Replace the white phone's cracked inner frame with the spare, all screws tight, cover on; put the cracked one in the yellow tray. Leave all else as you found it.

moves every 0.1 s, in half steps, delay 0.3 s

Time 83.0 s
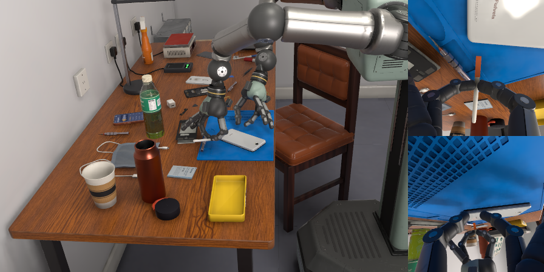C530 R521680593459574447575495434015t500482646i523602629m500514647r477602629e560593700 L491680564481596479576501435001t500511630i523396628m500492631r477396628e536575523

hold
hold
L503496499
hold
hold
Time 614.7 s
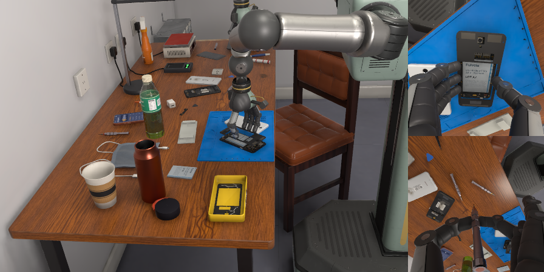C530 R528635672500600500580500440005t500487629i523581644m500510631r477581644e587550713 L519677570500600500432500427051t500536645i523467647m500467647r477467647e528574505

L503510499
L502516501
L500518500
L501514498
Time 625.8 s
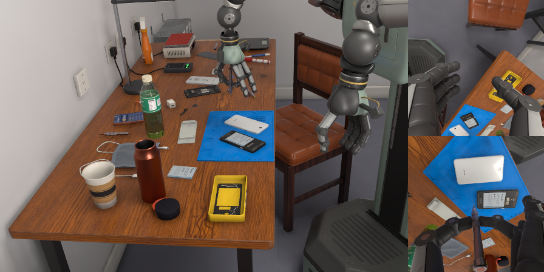C530 R511648588495600496564500423005t500487629i523581644m500510631r477581644e535555658 L569635470484598493409483462053t500536645i523466646m500466646r477466646e646552445

R499540455498558503500
R499546455499558502500
R500550456500558500500
R499546458500554500500
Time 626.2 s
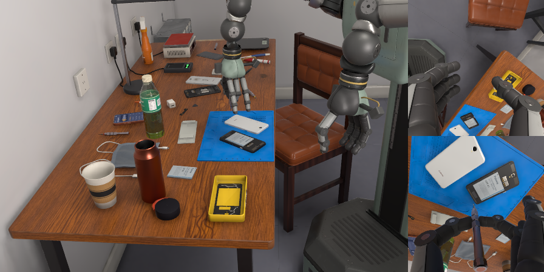C530 R510656577491600498523500403005t500487629i523581644m500510631r477581644e530559646 L569636470484598493409483462053t500536645i523466646m500466646r477466646e646552445

R501528475499534502500
hold
hold
hold
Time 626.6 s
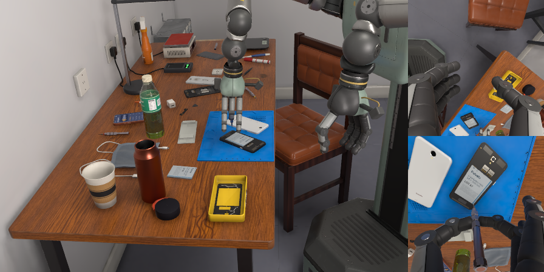C530 R509665568491600502487501401005t500487629i523581644m500510631r477581644e526565635 L569636470484598493409483462053t500536645i523466646m500466646r477466646e646552445

hold
hold
R474502469499500483500
R451504438496500467500e495524423
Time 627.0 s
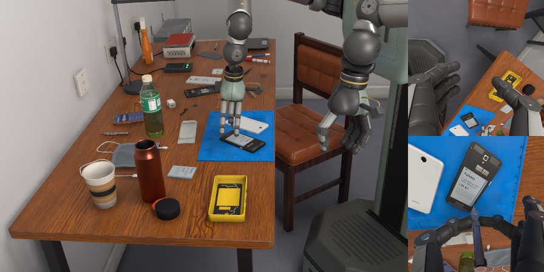C530 R510665569490600501487500401005t500487629i523581644m500510631r477581644e526565635 L569635470484598493409483462053t500536645i523466646m500466646r477466646e646552445

R442514429494500459500e500528398
R449522437495500462500e509530382
R459520452493500468500e516532386
R468516464495500474500e523542390
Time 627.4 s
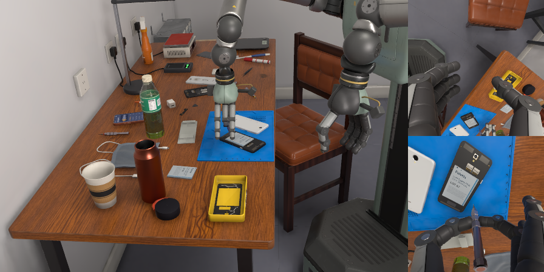C530 R503666560507600500487500401005t500487629i523581644m500510631r477581644e526569621 L569635470484598493409483462053t500536645i523466646m500466646r477466646e646552445

R471518471495500476500e531564386
R479518473494500478500e532568403
R489508484495500485500
hold
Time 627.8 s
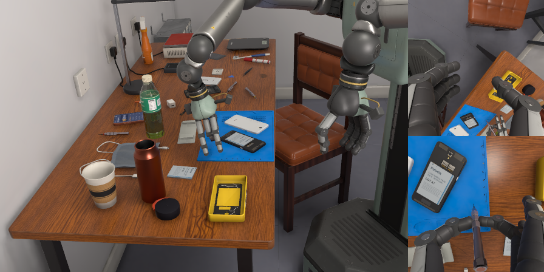C530 R494672549533594496487500401005t500487629i523581644m500510631r477581644e530578597 L569635470484598493409483462053t500536645i523466646m500466646r477466646e646552445

hold
hold
hold
hold
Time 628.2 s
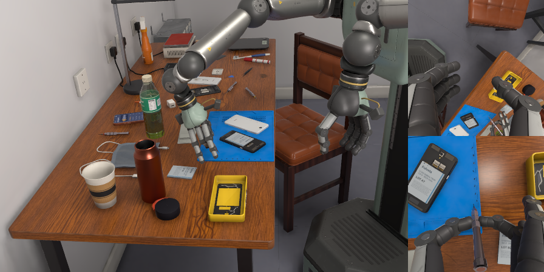C530 R492673547539592494487499401005t500487629i523581644m500510631r477581644e532583591 L569636470484598493409483462053t500536645i523466646m500466646r477466646e646552445

hold
R504498505
hold
hold
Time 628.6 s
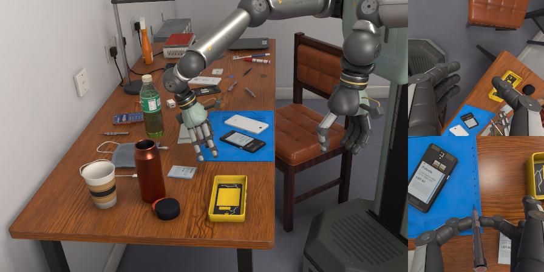C530 R492673546539592494487499401005t500487629i523581644m500510631r477581644e532583591 L569636470484598493409483462053t500536645i523466646m500466646r477466646e646552445

hold
R504498505
R508500510 B503500501
R512498514500502500500 B506499503
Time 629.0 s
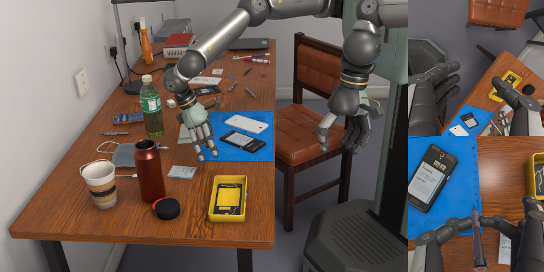C530 R493673547539592494487499401005t500487629i523581644m500510631r477581644e532583591 L569636470484598493409483462053t500536645i523466646m500466646r477466646e646552445

R516500516 B509499504
R520500521500502500500 B511499505
R523498523500502500500 B513499506
R525496524500504500500 B514498507
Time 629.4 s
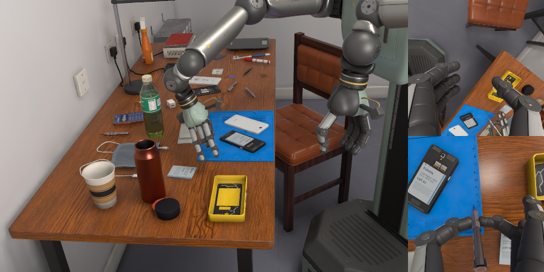C530 R493673547539592494487499401005t500487629i523581644m500510631r477581644e528581594 L568636469484598493410483461053t500536645i523466646m500466646r477466646e645552444

R525498524 B513498506
R520498521500502500500 B511499505
R518498517 B509499504
R514496511 B506499503
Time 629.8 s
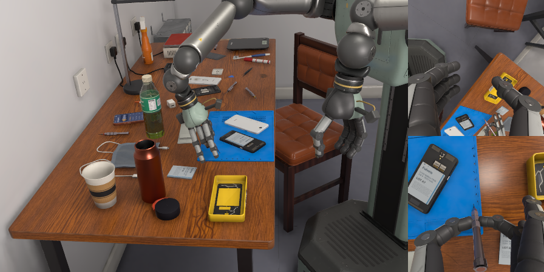C530 R493673547539592494487499401005t500487629i523581644m500510631r477581644e519578601 L564636466484599493410483459053t500536645i523466646m500466646r477466646e642552442

hold
hold
R502498504
hold
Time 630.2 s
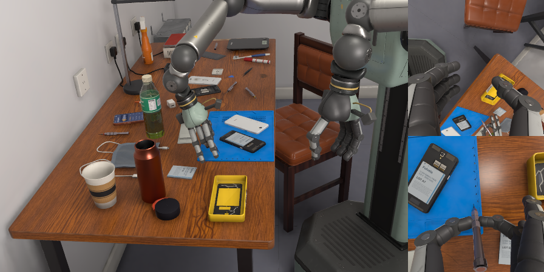C530 R493673547539592494487499401005t500487629i523581644m500510631r477581644e515577603 L563636464484598493411483458053t500536645i523466646m500466646r477466646e641552442

hold
hold
hold
hold
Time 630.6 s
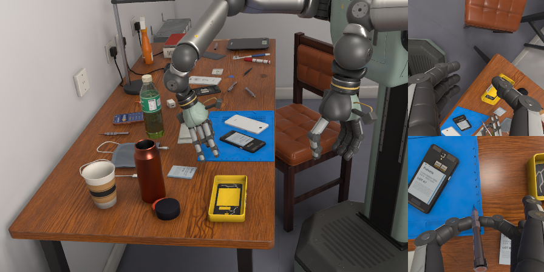C530 R493673547539592494487499401005t500487629i523581644m500510631r477581644e515577603 L563636464484598493411483458053t500536645i523466646m500466646r477466646e641552442

R498506499500500493500
R491514495498500487500
R489518491499500486500
R492514490498500487500
R497504493
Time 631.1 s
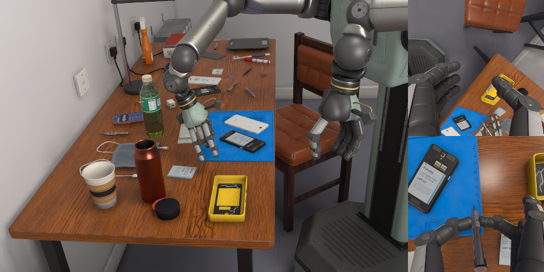C530 R492675546543590494487499401005t500487629i523581644m500510631r477581644e516580598 L563635465484598493411483459053t500536645i523466646m500466646r477466646e641552442

hold
R502498504500500500500
hold
hold
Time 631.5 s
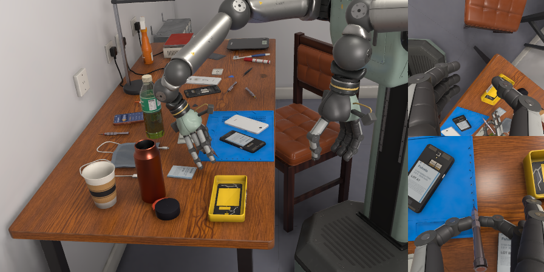C530 R490676545549587493487500401005t500487629i523581644m500510631r477581644e518584591 L563636464484598493411483459053t500536645i523466646m500466646r477466646e641552442

R503502502
R508506502
R508506502
R507502504
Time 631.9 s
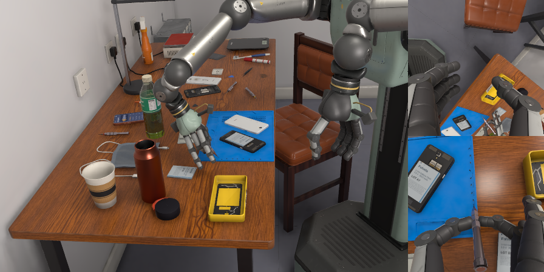C530 R490677545549587494487500401005t500487629i523581644m500510631r477581644e518585591 L563636464484598493411483458053t500536645i523466646m500466646r477466646e641552442

R507500504
hold
R503498502
R503496502
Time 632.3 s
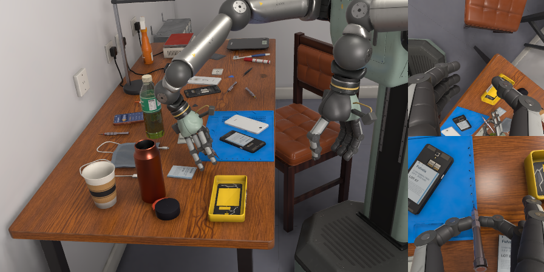C530 R492678545549587494487500401005t500487629i523581644m500510631r477581644e518585592 L563636464484598493411483459053t500536645i523466646m500466646r477466646e641552442

hold
R503494502
R503492502
R504490505501500503500
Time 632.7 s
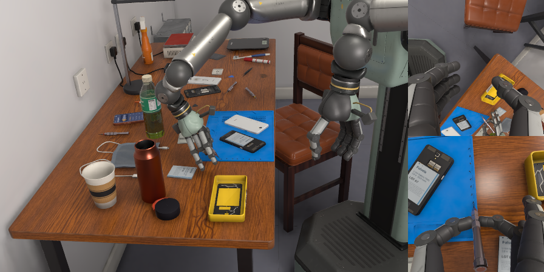C530 R492678544549587494487500401005t500487629i523581644m500510631r477581644e518585592 L563636464484598493411483458053t500536645i523466646m500466646r477466646e641552442

R511488504502500515500
R518482501504500533500
R521478501504500540500
R522478502504500544500e492458553
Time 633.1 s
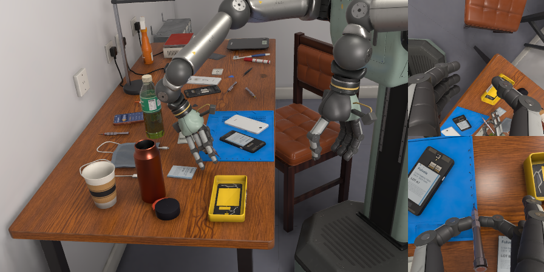C530 R492676545547588494487500401005t500487629i523581644m500510631r477581644e517582596 L563636464484598493411483459053t500536645i523466646m500466646r477466646e641552442

R528482500507500555500e500452539
R533482496506500564500
R524486495503498546500
hold
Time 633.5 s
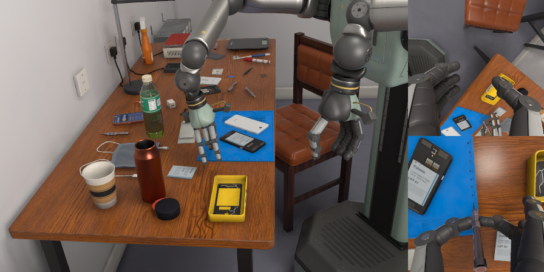C530 R496673544517599498487500401005t500487629i523581644m500510631r477581644e514572610 L563635465484598493411483459053t500536645i523466646m500466646r477466646e641552442

R501500503
hold
hold
hold
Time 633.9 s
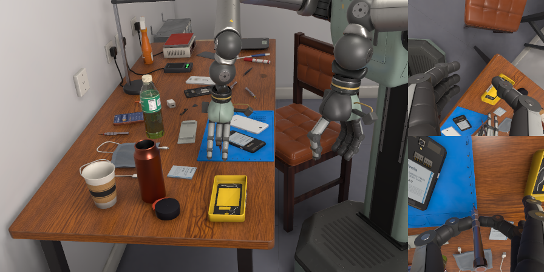C530 R499670543490600501488499401005t500487629i523581644m500510631r477581644e515569610 L563636464484598493411483458053t500536645i523466646m500466646r477466646e641552442

hold
hold
hold
hold
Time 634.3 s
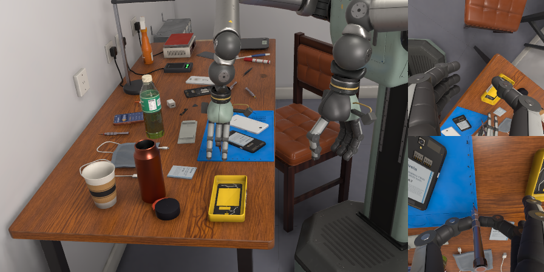C530 R499671544491600501488500401005t500487629i523581644m500510631r477581644e515569610 L563636464484598493411483459053t500536645i523466646m500466646r477466646e641552442

hold
hold
hold
hold
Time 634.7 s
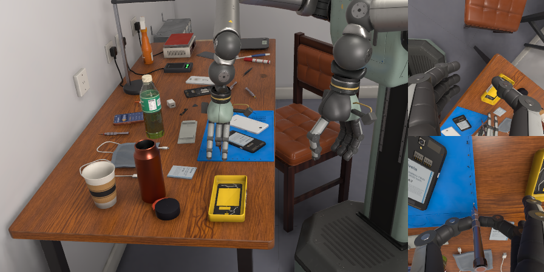C530 R499671544491600501488500401005t500487629i523581644m500510631r477581644e515569610 L563636464484598493411483458053t500536645i523466646m500466646r477466646e641552442

hold
hold
hold
hold
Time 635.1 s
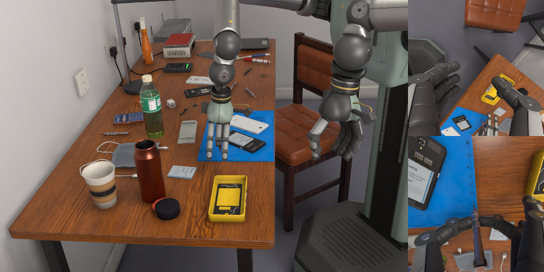C530 R499671544491600501488500401005t500487629i523581644m500510631r477581644e515569610 L563636464484598493411483459053t500536645i523466646m500466646r477466646e641552442

hold
hold
hold
hold
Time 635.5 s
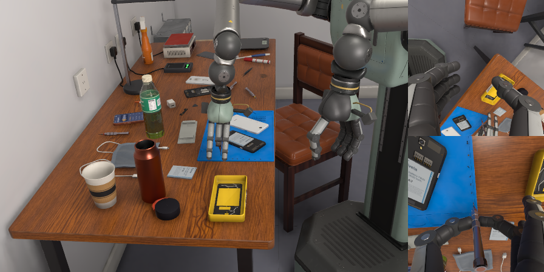C530 R499671544491600501488500401005t500487629i523581644m500510631r477581644e515569610 L563636464484598493411483459053t500536645i523466646m500466646r477466646e641552442

hold
hold
hold
hold
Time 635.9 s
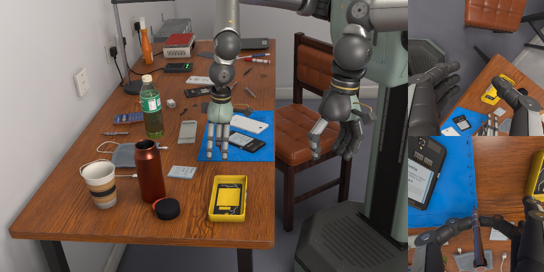C530 R499671544491600501488500401005t500487629i523581644m500510631r477581644e515569610 L563636464484598493411483459053t500536645i523466646m500466646r477466646e641552442

hold
hold
hold
hold
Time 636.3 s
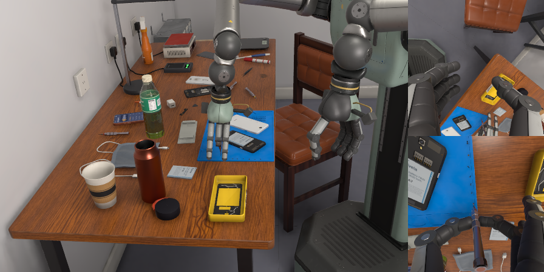C530 R499671544491600501488500401005t500487629i523581644m500510631r477581644e515569610 L563636464484598493411483459053t500536645i523466646m500466646r477466646e641552442

hold
hold
hold
hold
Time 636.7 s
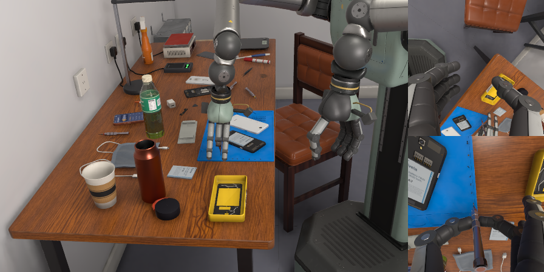C530 R499671544491600501488500401005t500487629i523581644m500510631r477581644e515569610 L563636464484598493411483459053t500536645i523466646m500466646r477466646e641552442

hold
hold
hold
hold
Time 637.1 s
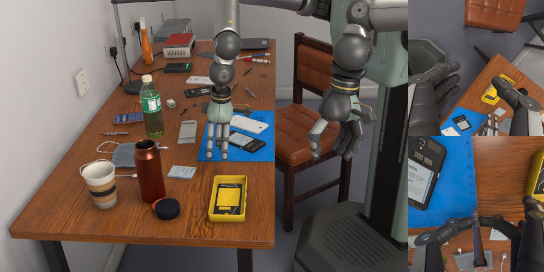C530 R499671544491600501488500401005t500487629i523581644m500510631r477581644e515569610 L563636464484598493411483459053t500536645i523466646m500466646r477466646e641552442

hold
hold
hold
hold
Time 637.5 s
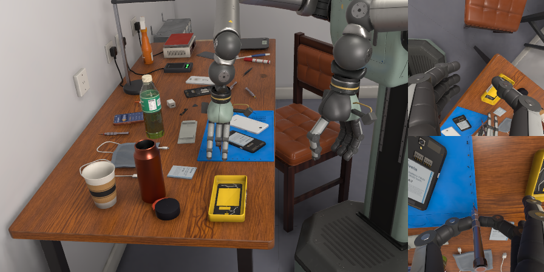C530 R499671544491600501488500401005t500487629i523581644m500510631r477581644e515569610 L563636464484598493411483459053t500536645i523466646m500466646r477466646e641552442

hold
R513508501
R523518500
R519514500
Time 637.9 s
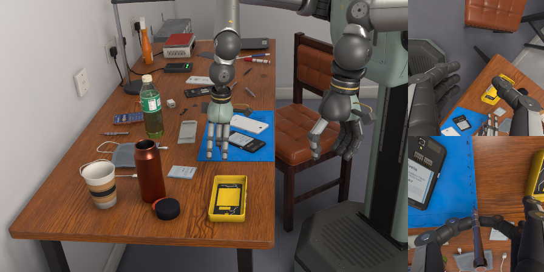C530 R499671544491600501488500401005t500487629i523581644m500510631r477581644e515569610 L563636464484598493411483459053t500536645i523466646m500466646r477466646e641552442

R509504501
R503500502500502500500
R501498503
R501498503500500500500
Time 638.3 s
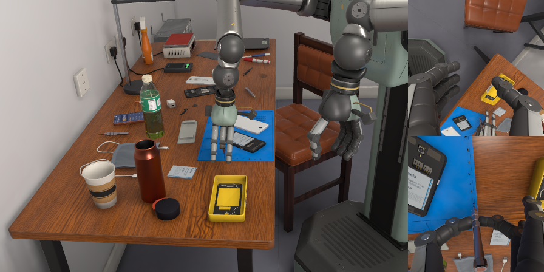C530 R502673543491600501488500401005t500487629i523581644m500510631r477581644e515570609 L563636464484598493411483458053t500536645i523466646m500466646r477466646e641552442

hold
hold
hold
hold
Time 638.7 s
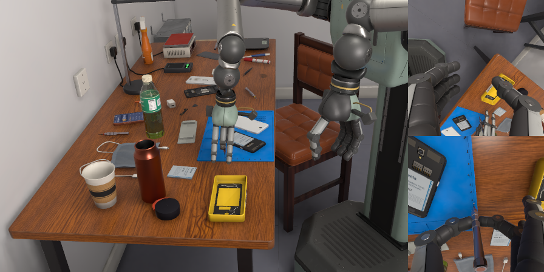C530 R502674543491600501487500401005t500487629i523581644m500510631r477581644e515570609 L563636464484598493411483459053t500536645i523466646m500466646r477466646e641552442

hold
R498502503
R493504503
R493504503
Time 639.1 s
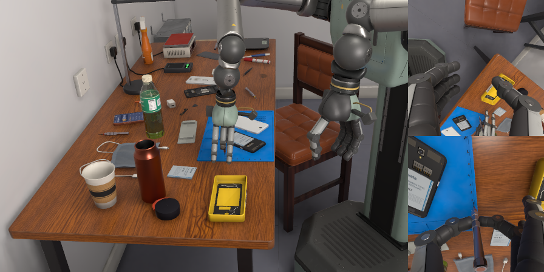C530 R502674543491600501487500401005t500487629i523581644m500510631r477581644e515570609 L563636464484598493411483459053t500536645i523466646m500466646r477466646e641552442

R495504501
R495502501
R495502501
R493500503
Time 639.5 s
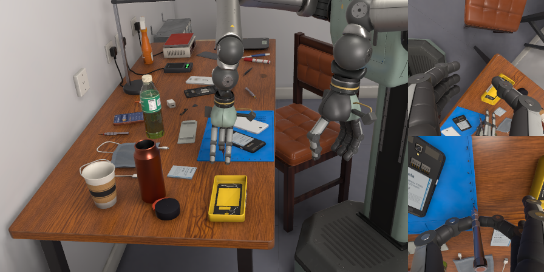C530 R501675543491600501487500401005t500487629i523581644m500510631r477581644e515571609 L563636464484598493411483459053t500536645i523466646m500466646r477466646e641552442

R493500503
R497500501
R499498497
R499498497
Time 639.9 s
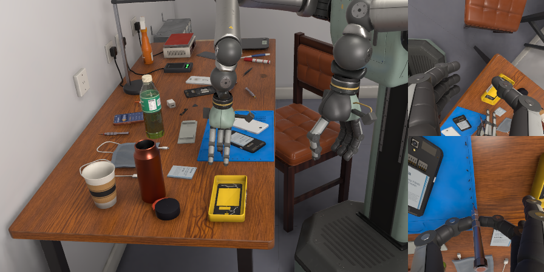C530 R499675543491600501487500401005t500487629i523581644m500510631r477581644e514572609 L563636464484598493411483459053t500536645i523466646m500466646r477466646e641552442

R500498496t500521482m500467470
R499498497
R499496497
R498492499
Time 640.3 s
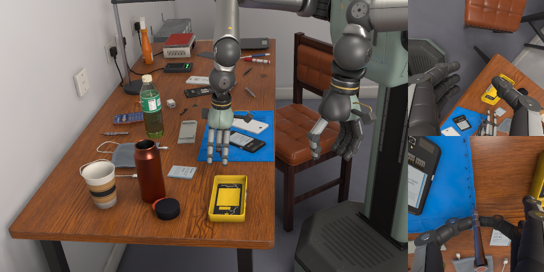C530 R499675543491600501487500401005t500487629i523581644m500510631r477581644e515572608 L563636464484598493411483459053t500536645i523466646m500466646r477466646e641552442

R499486502
R497486512
R497488521
R497492517
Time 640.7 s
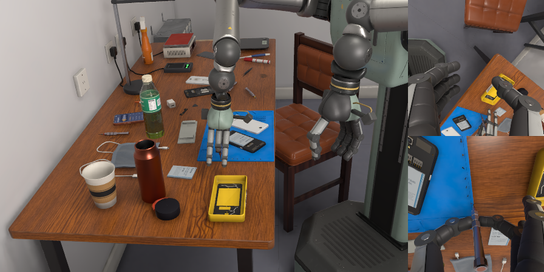C530 R498674542491600501487500401005t500487629i523581644m500510631r477581644e515571607 L563636464484598493411483459053t500536645i523466646m500466646r477466646e641552442

hold
R501498503
hold
hold
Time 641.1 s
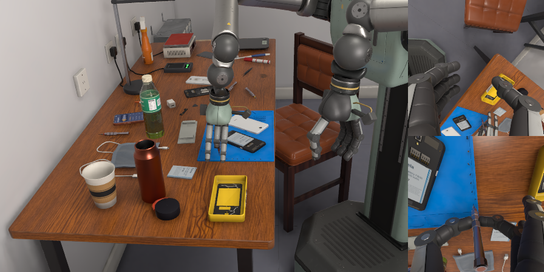C530 R498672544491600501487500401005t500487629i523581644m500510631r477581644e515570610 L563635465484598493411483459053t500536645i523466646m500466646r477466646e641552442

hold
R507498509488466505500e495490539
R511500516475434511500e491488585
R513500522470422515500e492498604
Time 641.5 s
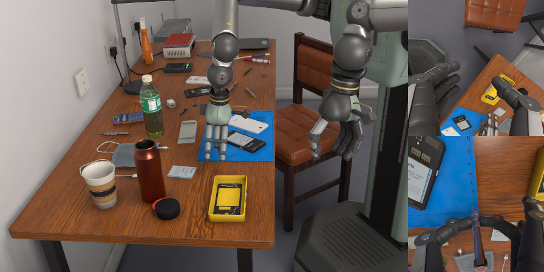C530 R498672544490600500490499400005t500487629i523581644m500510631r477581644e515570610 L563636464484598493411483459053t500536645i523466646m500466646r477466646e641552442

R512502519471422518500e495510606
R510504518471424522500e501516600
R511506516472426528500e504536603
R511508516473426533500e509552603
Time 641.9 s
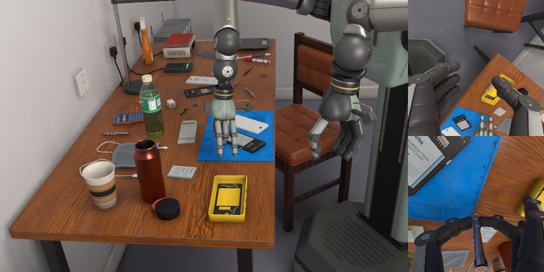C530 R500673547486596476541483410005t500487629i523581644m500510631r477581644e513569631 L563635465484598493411483459053t500536645i523466646m500466646r477466646e641552442

R509510517474428536500e516564607
R508510518476428541500e522564599
R506510517477436542500e524550577
R505508512485460529500
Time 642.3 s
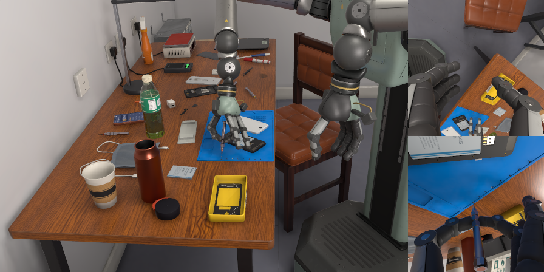C530 R502675549485585450585485449005t500487629i523581644m500510631r477581644e516579653 L563635464484598493411483458053t500536645i523466646m500466646r477466646e641552442

hold
hold
hold
hold
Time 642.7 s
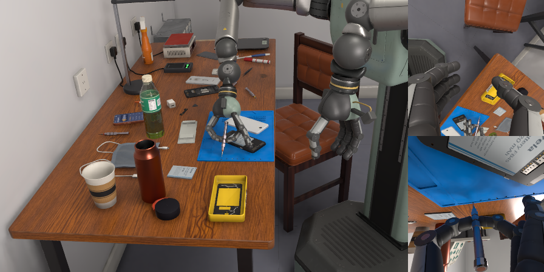C530 R502676552486576437598500478005t500487629i523581644m500510631r477581644e519586664 L563635465484598493411483459053t500536645i523466646m500466646r477466646e641552442

R502498501
hold
R501498498
hold
